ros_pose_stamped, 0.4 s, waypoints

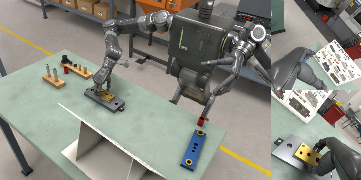R 455 -288 60, 0 -1 -100, 100 1 0, 49, tips 16 15 124, 24 79 125, 7 78 126, -10 43 56, -22 42 51. L 405 214 370, 57 -68 -47, -55 -73 40, 96, tips 15 12 123, 21 -106 124, 4 -106 125, -13 -107 122, -28 -104 102. Base. Camera 1087 369 816, -63 -45 -63, -61 79 5
right_pose: {position: {x: 0.4548, y: -0.2884, z: 0.0600}, orientation: {x: 0.703, y: 0.711, z: -0.001, w: 0.003}}
right_gripper: {position: 0.0487}
right_thumb: {thumb_x: 0.0158, thumb_y: 0.0148, thumb_z: 0.1241}
right_index: {index_x: 0.0243, index_y: 0.0787, index_z: 0.1254}
right_middle: {middle_x: 0.0067, middle_y: 0.0783, middle_z: 0.1256}
right_ring: {ring_x: -0.0101, ring_y: 0.0426, ring_z: 0.0560}
right_little: {little_x: -0.0220, little_y: 0.0422, little_z: 0.0510}
left_pose: {position: {x: 0.4050, y: 0.2144, z: 0.3696}, orientation: {x: 0.839, y: -0.174, z: 0.404, w: 0.320}}
left_gripper: {position: 0.0960}
left_thumb: {thumb_x: 0.0150, thumb_y: 0.0120, thumb_z: 0.1231}
left_index: {index_x: 0.0211, index_y: -0.1056, index_z: 0.1242}
left_middle: {middle_x: 0.0040, middle_y: -0.1062, middle_z: 0.1253}
left_ring: {ring_x: -0.0126, ring_y: -0.1069, ring_z: 0.1215}
left_little: {little_x: -0.0282, little_y: -0.1044, little_z: 0.1022}
base: {forward: 0.0000, left: 0.0000, turn_left: 0.000}

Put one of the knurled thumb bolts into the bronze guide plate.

right_pose: {position: {x: 0.4542, y: -0.3515, z: 0.0848}, orientation: {x: 0.662, y: 0.749, z: -0.002, w: 0.003}}
right_gripper: {position: 0.0627}
right_thumb: {thumb_x: 0.0148, thumb_y: 0.0075, thumb_z: 0.1242}
right_index: {index_x: 0.0243, index_y: 0.0848, index_z: 0.1254}
right_middle: {middle_x: 0.0067, middle_y: 0.0860, middle_z: 0.1255}
right_ring: {ring_x: -0.0101, ring_y: 0.0403, ring_z: 0.0623}
right_little: {little_x: -0.0221, little_y: 0.0409, little_z: 0.0542}
left_pose: {position: {x: 0.4044, y: 0.2147, z: 0.3699}, orientation: {x: 0.839, y: -0.174, z: 0.404, w: 0.321}}
base: {forward: -0.0001, left: -0.0001, turn_left: 0.000}
